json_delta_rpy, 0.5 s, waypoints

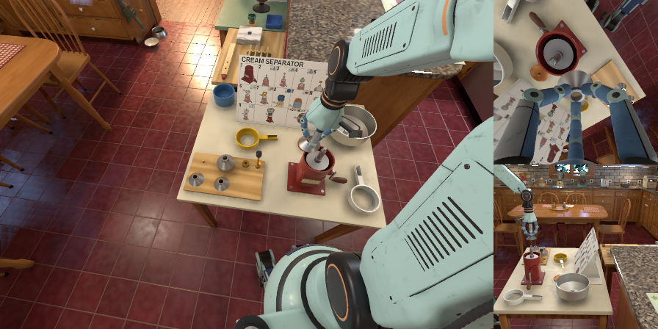R 357 -53 302, 0 2 -100, 0 100 2, 21, tips 0 -16 146, 15 9 146, -18 11 146. Base. Camera 36 200 795, 47 -7 -88, -15 -99 0

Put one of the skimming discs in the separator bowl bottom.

{"arm": {"position": {"x": -8.9, "y": -58.7, "z": -39.6}, "rotation": {"roll": -0.6, "pitch": 0.2, "yaw": 0.0}, "grip": 0.05, "thumb": {"thumb_x": 0.0, "thumb_y": 9.9, "thumb_z": -4.7}, "index": {"index_x": -14.3, "index_y": -8.9, "index_z": -8.0}, "middle": {"middle_x": 15.5, "middle_y": -7.1, "middle_z": -7.5}}, "base": {"forward": -0.7, "left": 0.1, "turn_left": 0.0}}
